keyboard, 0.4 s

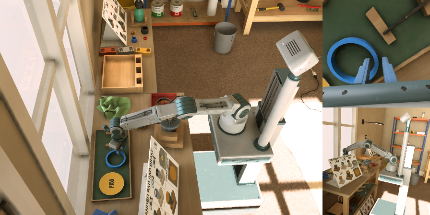R -189 1490 942, 0 100 1, 47 0 88, 24. Base. Camera 1530, 2 77 64, 100 -2 0

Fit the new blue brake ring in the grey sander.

> f10
